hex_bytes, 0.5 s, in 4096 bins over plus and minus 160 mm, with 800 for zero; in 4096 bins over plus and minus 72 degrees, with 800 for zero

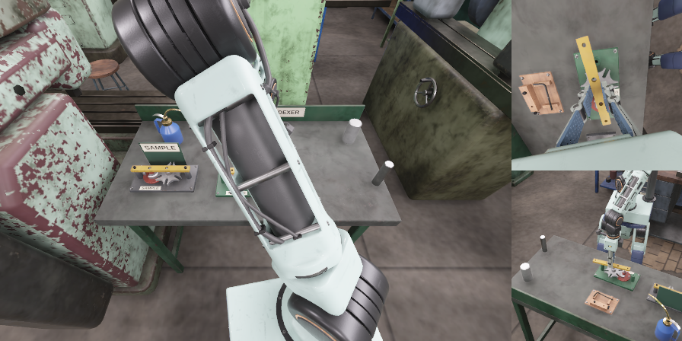R 10 577 484, 0 100 1, 13 1 -99, 21. Base. Camera 679, 0 78 62, 100 0 0

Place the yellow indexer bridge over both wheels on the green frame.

66D8138407FF7FF89DED2800800800
